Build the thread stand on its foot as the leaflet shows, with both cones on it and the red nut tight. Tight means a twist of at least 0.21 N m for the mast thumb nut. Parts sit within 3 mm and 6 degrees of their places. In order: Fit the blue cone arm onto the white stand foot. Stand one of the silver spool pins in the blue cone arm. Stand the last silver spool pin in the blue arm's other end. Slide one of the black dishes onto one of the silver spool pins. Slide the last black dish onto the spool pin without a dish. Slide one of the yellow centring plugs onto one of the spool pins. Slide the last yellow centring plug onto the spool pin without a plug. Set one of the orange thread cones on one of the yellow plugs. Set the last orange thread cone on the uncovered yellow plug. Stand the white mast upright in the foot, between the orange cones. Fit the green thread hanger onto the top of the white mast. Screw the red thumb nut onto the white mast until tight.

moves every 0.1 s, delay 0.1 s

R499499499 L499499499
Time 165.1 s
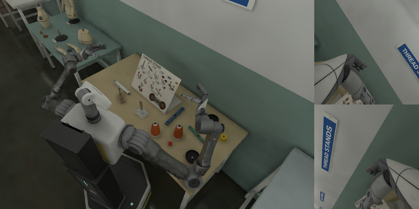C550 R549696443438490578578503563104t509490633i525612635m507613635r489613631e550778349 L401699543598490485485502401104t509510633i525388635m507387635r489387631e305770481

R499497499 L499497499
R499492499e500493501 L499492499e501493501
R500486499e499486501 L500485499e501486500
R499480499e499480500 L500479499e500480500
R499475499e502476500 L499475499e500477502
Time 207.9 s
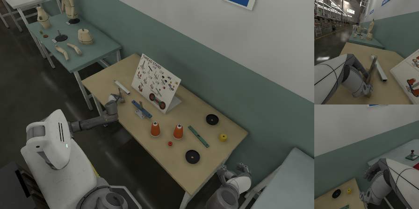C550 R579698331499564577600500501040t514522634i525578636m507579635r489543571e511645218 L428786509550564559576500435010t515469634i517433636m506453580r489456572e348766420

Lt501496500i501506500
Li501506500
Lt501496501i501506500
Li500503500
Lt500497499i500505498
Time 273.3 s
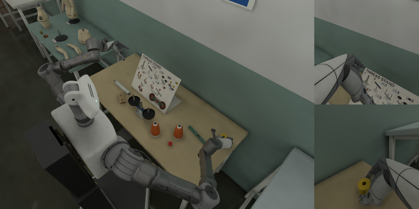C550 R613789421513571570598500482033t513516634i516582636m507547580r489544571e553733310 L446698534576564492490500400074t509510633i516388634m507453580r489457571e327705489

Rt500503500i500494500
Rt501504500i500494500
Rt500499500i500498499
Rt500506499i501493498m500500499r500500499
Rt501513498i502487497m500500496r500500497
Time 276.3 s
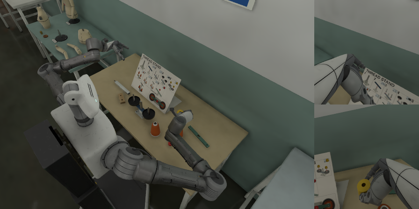C550 R536751446474571566593500537025t513520634i517573635m507548568r489546560e560722322 L446698534576565492491499400074t509510633i516388634m507453580r489457571e327704489

R444486518500488500500t502518497e499503540
R443490518500488500500t502518497e495506543
R443496518500488501500t502518497e492509542
R445501517500488501500t502518497e489511540
R449504516501488500500t502518497e487511537
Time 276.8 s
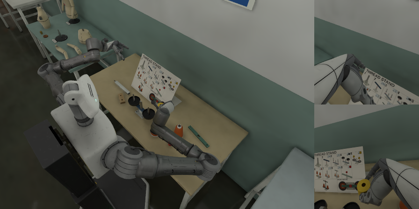C550 R504746456460571558583500557025t513520634i517573635m507548568r489546560e558725344 L446698535576565492491499400074t509510633i516388634m507453580r489457571e327704489

R461504512501491500500t502518497e489508528
R475502507500494500500t502518497
R488500502t502518497
Rt502518497
Rt502518497
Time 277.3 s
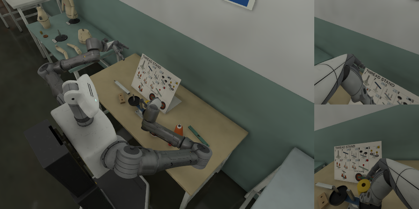C550 R486748462452571552574500568025t513520634i517573635m507548568r489546560e553728358 L446698535576564492490499400074t509510633i516388634m507453580r489457571e327704489

Rt502518497
R500500499t502518497
Rt502518497
Rt502518497
Rt502518497
Rt502518497
R501502499500500501500
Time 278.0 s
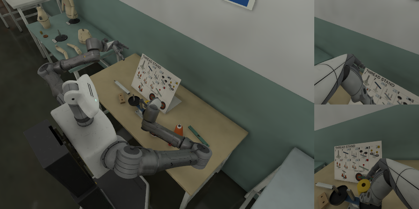C550 R486748462452571552574500568025t513520634i517573635m507548568r489546560e553729358 L446698535576564492490499400074t509510633i516388634m507453580r489457571e327704489

R501505499
R501508499499500501500
R501510500
R501510500
R500510499
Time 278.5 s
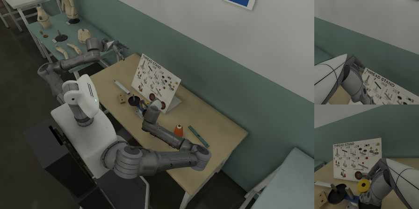C550 R486752462451571551574502568025t513520634i517573635m507548568r489546560e553731357 L446698535576564492490499400074t509510633i516388634m507453580r489457571e327704489

R500515498e497507496
R500521498
R500527498
R500530499
R500528499e492515493
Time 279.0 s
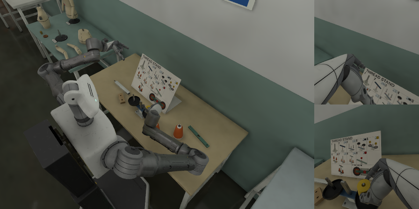C550 R486762462451571551574502568025t513520634i517573635m507548568r489546560e550737353 L446698535576564492490499400074t509510633i516388634m507453580r489457571e327704489

R500523498e494511495
R500515498
R500507499
R500502499
hold
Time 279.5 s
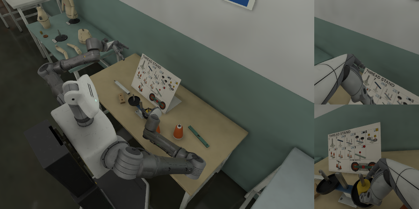C550 R486773462451571551574502568025t513520634i517573635m507548568r489546560e547743350 L446698535576564492490499400074t509510633i516388634m507453580r489457571e327704489

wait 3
Rt501509499i500492498
Rt500501500i500499500
Rt500499500i500501500
hold
Rt500499500i500501500
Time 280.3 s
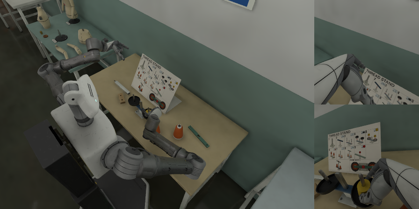C550 R486773462451571551574502568028t513518634i516575636m507548568r489546560e547743350 L446698535576564492490499400074t509510633i516388634m507453580r489457571e327704489

hold
Rt499496500i500505500m500500501
Rt499493500i500512500m500499506r500498505
Rm500498508r500499506
Rt500497500m500498508r500499507
Rt500501500m500500506r500499506
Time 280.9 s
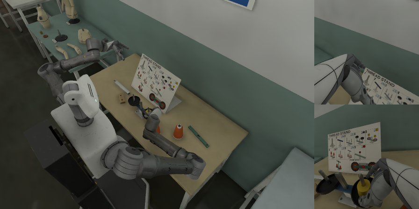C550 R486773462451571551574502568039t512512634i516586636m507547573r489545564e547743350 L446698535576564492490499400074t509510633i516388634m507453580r489457571e327704489

Rt500502500m500501504
Rt500502500m500501503r500499503
hold
Rt500501500
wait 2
R502496496 L502496507500499500500t501494501i500503501
R505493493 L504493518500498501500t502490501i500507501
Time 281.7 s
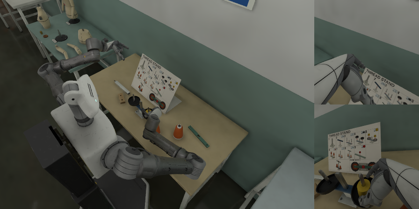C550 R486773462451571551574502568038t512513634i516588636m507547580r489543571e547743350 L446698535576564492490499400074t509510633i516388634m507453580r489457571e327704489

R509488490 L508491532500497502500t502488501i500510501
R512484487 L510493543501496502500t502491500i500510500
R517480485500501500500e516480485 L511503548501496502500t501497500i500504500
R522476484500502500500 L510515549501495502500t500498500i500504500
R531471486500504500500 L510526549501495501500t500495500i500504500
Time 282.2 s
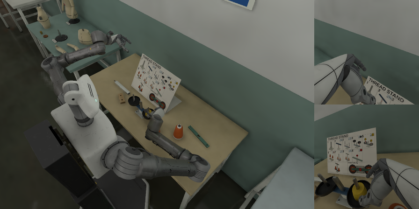C550 R492766457452571552574502567038t512513634i516588636m507547580r489543571e552737345 L450697554574567496495499400054t511496634i516400636m507453580r489457571e335696496

R538467488501505500500 L511534547501495501500t500499500i500501500
R542465489501507500500e518466478 L511537546501495502500t500499500i500501500
R544465489501508501500e517464477 L511537545501495502500t500502500
R545465487501508500500e514466474 L510539544501495502500t500501500
R545466483501508500500e511466471 L510541540501496501500
